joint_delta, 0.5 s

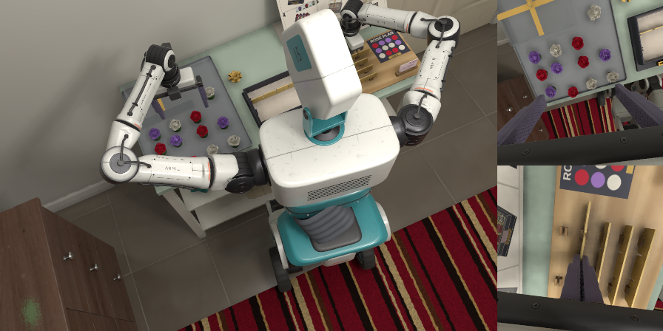R joints 93 42 -106 86 -87 76 -55, 521 -247 32, 0 0 -100, -99 -15 0, 2. L joints -8 117 28 115 122 -94 35, 344 356 270, 0 0 -100, 0 -100 0, 128. Torso joints 279. Base. Camera -426 208 1461, 40 0 -92, -24 -96 -11

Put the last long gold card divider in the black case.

R530504515512517535505498 B500500500
